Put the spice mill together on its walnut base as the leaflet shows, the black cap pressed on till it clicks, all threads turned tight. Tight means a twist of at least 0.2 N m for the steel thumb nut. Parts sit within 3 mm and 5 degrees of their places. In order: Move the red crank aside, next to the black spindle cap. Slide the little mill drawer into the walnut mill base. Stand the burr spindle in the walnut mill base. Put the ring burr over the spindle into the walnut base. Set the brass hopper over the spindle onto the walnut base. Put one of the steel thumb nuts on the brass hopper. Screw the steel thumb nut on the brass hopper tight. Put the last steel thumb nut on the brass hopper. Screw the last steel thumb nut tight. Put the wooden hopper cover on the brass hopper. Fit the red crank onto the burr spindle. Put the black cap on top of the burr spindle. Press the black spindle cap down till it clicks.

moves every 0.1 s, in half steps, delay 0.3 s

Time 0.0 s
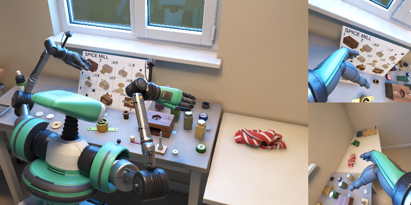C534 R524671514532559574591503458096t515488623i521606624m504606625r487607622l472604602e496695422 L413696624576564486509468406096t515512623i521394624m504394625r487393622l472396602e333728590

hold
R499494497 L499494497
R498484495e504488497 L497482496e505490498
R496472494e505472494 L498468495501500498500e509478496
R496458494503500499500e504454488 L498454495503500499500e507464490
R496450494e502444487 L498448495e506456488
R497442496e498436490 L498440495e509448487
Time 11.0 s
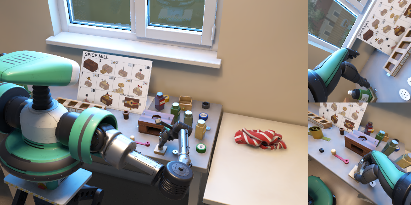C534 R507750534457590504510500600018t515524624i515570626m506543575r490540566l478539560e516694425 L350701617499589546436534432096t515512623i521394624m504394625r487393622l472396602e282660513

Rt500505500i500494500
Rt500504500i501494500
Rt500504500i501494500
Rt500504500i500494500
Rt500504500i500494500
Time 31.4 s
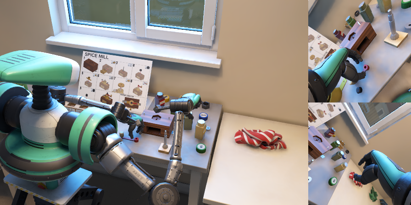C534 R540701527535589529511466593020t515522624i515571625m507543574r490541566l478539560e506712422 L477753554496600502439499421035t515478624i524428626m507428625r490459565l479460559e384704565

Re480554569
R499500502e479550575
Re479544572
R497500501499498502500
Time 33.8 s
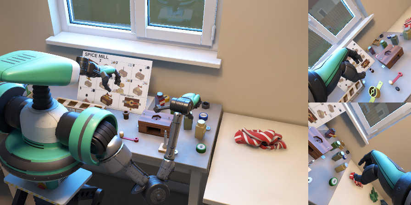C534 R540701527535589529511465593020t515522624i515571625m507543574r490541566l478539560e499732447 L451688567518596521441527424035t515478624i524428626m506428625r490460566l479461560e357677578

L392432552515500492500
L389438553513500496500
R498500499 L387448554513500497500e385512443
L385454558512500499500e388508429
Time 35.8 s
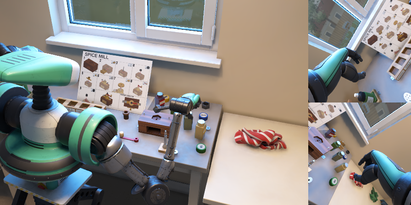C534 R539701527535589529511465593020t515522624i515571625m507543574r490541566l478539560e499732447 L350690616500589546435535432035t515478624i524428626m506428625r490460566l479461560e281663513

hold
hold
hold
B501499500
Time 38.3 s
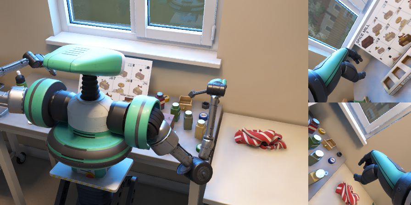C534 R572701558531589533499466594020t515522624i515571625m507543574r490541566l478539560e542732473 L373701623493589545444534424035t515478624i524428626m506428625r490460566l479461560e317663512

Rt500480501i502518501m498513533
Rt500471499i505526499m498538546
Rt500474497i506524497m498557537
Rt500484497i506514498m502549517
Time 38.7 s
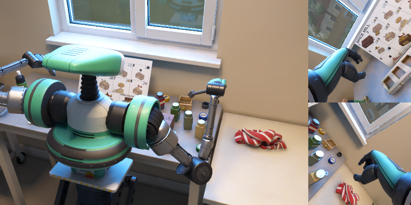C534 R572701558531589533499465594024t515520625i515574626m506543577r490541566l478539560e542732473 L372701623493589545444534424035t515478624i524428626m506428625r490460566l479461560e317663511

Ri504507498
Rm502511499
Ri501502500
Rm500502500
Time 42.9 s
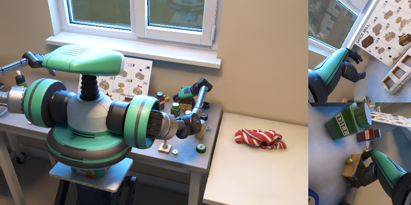C534 R545757625511588546403500523083t515497625i524595625m506596625r490541566l478539560e537715524 L372701623493589545444534424035t515478624i524428626m506428625r490460566l479461560e317663511

Rt500504499i500493500m500495500
Rt500504499i500494500m500495500
Rt500499500i500499500m500495500
Rm500495500
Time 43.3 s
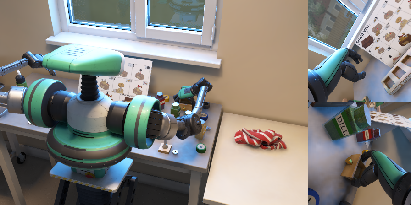C534 R545757625512588546403500524071t515502625i524587625m506590625r490541566l478539560e537716523 L372701623493589545444534424035t515478624i524428626m506428625r490460566l479461560e317663511

Rt500510501i499496501m500498500r500500499
Rt501524499i499490500m500494499r500500497l501501498
Rt501534497i499486499m500489498
Rt502533496i499483498m500486497r500500497l501501497
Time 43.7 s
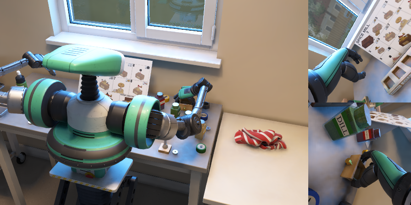C534 R545757625512588546403500524070t515500624i524586625m506585625r490541566l478539560e537716523 L372701623493589545444534424035t515478624i524428626m506428625r490460566l479461560e317663511

Rr500500497
Rl501500498
Rr500500497l500500498
Rl500500498
R500484500
R499458497r500501497l500501498
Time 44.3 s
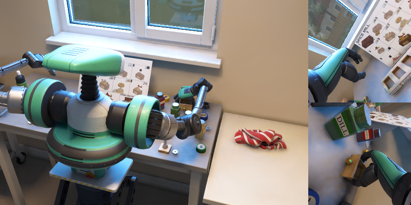C534 R545757625512588546403500524066t515505624i524585625m506586625r490541562l479540556e537716523 L372701623493589545444534424035t515478624i524428626m506428625r490460566l479461560e317663511

R494424490
R486398479500502500500
R475382465r500501498l500501498
R466380453500504500500
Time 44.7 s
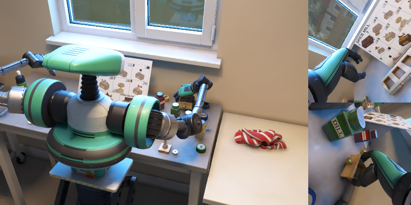C534 R545754625511588546403500524066t515505624i524585625m506586625r490541559l479540554e537715523 L372701623493589545444534424035t515478624i524428626m506428625r490460566l479461560e317663511

R459388445
R455400443497504501500
R456418446
R461442453499502502500
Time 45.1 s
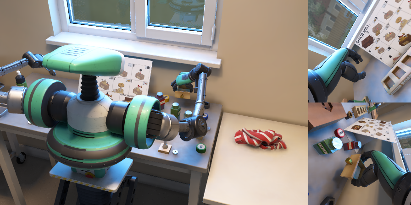C534 R540732619512588546403500525066t515505624i524585625m506586625r490542557l478542551e542715519 L372701623493589545444534424035t515478624i524428626m506428625r490460566l479461560e317663511

R473466466500502500500
R487486482
R495498493
R498502499499500502500
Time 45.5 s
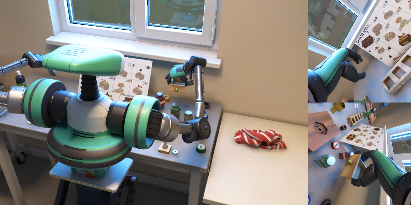C534 R531714607513588546404500527066t515505624i524586625m506586625r490542556l478542551e545715515 L372701623493589545444534424035t515478624i524428626m506428625r490460566l479461560e317663511

hold
hold
hold
B497500500
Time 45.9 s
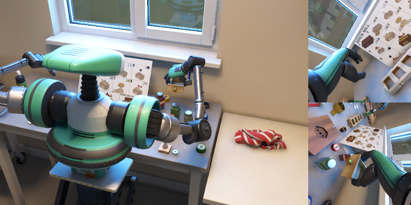C534 R530713606513588545404501527066t515505624i524585625m506586625r490542556l478542551e545716513 L372701623493589545444534424035t515478624i524428626m506428625r490460566l479461560e317663511

B486502500
B471505499
B457508499
B446510499
B439511499
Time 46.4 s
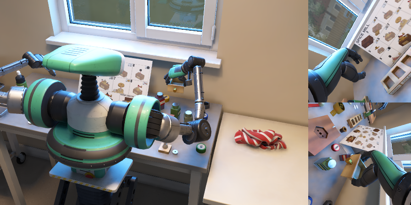C534 R529714605513588545404500527066t515505624i524585625m506586625r490542556l478542551e545716512 L372701622493589545444534424035t515478624i524428626m506428625r490460566l479461560e316663510

B437511499
B441510499
B449509499
B460507499
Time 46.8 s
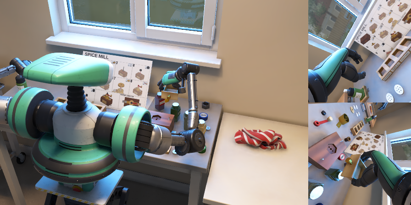C534 R519713586513588545404500528066t515505624i524585625m506586625r490542556l478542551e535716494 L362701603493589545444534424035t515478624i524428626m506428625r490460566l479461560e307663492

B474504500
hold
hold
hold
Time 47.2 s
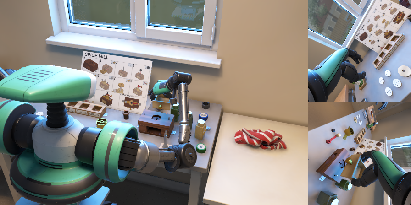C534 R509713566514588546404500528066t515505624i524585625m506586625r490542556l478542551e525716474 L352700583494589545444534425035t515478624i524428626m506428625r490460566l479461560e296663473

hold
hold
hold
hold
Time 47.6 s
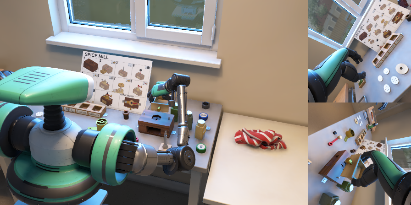C534 R508713564513588545404500528066t515505624i524585625m506586625r490542556l478542551e524716472 L351701582493589545444534425035t515478624i524428626m506428625r490460566l479461560e295663471

hold
hold
hold
R498498495
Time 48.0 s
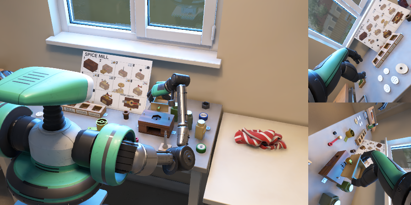C534 R508713564513588545404500528066t515505624i524585625m506586625r490542556l478542551e524716472 L351701581493589545444534425035t515478624i524428626m506428625r490460566l479461560e295663471

R490498472
R478502446
R465522419500502500500
R454546406
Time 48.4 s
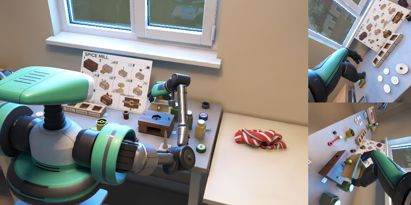C534 R508714565513588545404500528066t515505624i524585625m506586625r490542556l478542551e524716472 L351701582493589545444534425035t515478624i524428626m506428625r490460566l479461560e295663471

R446574407500502500500
R446590421499504502500
R455598448e473546417
R468594479e470536444
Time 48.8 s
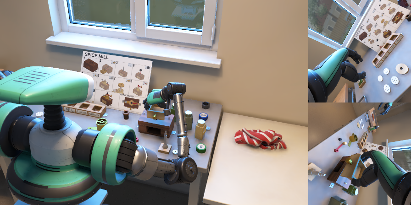C534 R502718550514588545404500529066t515505624i524585625m506586625r490542556l478542551e525722459 L351701582493589545444534425035t515478624i524428626m506428625r490460566l479461560e295663471

R485574512
R499548533498502499500
R504522531
R504508518500500500500
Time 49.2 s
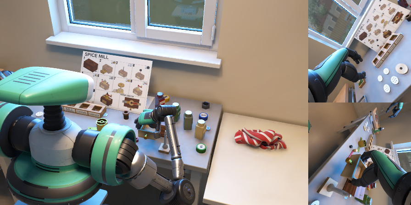C534 R493734539514588545405500530066t515505624i524585625m506586625r490542556l478542551e521732442 L351701582493589545444534425035t515478624i524428626m506428625r490460566l479461560e295663471

hold
Rt503531496m499486498r500501499
hold
hold
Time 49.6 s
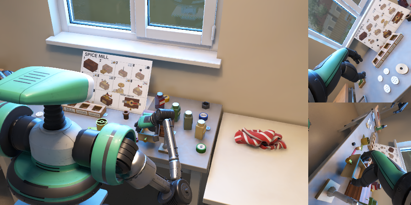C534 R493743544515589544405500531066t515505624i524585625m506586625r490542556l478542551e519733444 L351701582493589545444534425035t515478624i524428626m506428625r490460566l479461560e295663471

R503516513503504499500
R504534522503506499500
R503548520
R502548510
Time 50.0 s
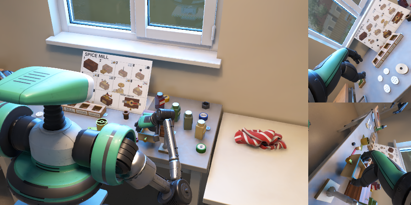C534 R493743544514588545405500531066t516505624i524586625m506586625r490543556l478542551e519733444 L351701582493589545444534425035t515478624i524428626m506428625r490460566l479461560e295663471

R501534503
R501516498t501531496m500487498
R500502500
hold
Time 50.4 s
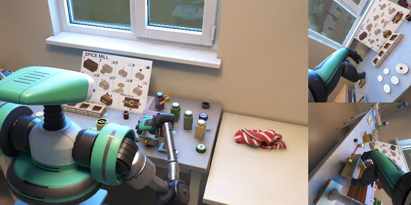C534 R494750547516588545406500533066t516505624i524586625m506586625r490543556l478542551e517735444 L351701582493589545444534425035t515478624i524428626m506428625r490460566l479461560e295663471

hold
R500500500500498500500
R500502500500496500500
R502502501
R501500503
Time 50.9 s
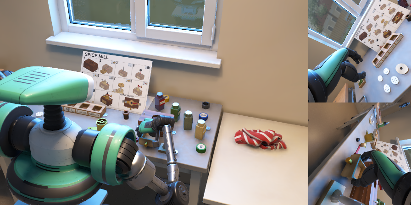C534 R494753548516588545406500533066t516505624i524586625m506586625r490543556l478542551e516735443 L351701582493589545444534425035t515478624i524428626m506428625r490460566l479461560e295663471

R502500505t500531496
R501500507
R502498505
R502498505
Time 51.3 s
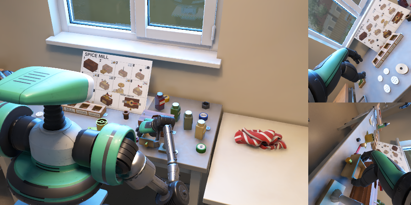C534 R494754548515588545405500532066t516505624i524586625m506586625r490543556l478542551e517735443 L351701582493589545444534425035t515478624i524428626m506428625r490460566l479461560e295663471

R503498508
R503498511
R500500500500500500500
hold
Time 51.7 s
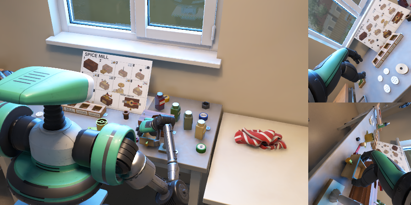C534 R494754549515588545405500532066t515505624i524586625m506586625r490543556l478542551e517735444 L351701582493589545444534425035t515478624i524428626m506428625r490460566l479461560e295663471

hold
hold
hold
hold
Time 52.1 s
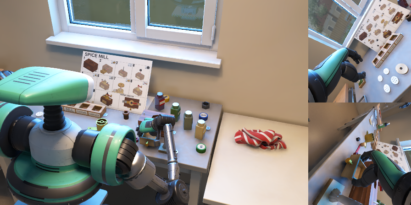C534 R494754549515588545405500531066t514504624i524585625m506586625r490543556l478542551e517735445 L351701582493589545444534425035t515478624i524428626m506428625r490460566l479461560e295663471

R499498497
R499496493
R499498493
R499498493
Rt503531496i499484499
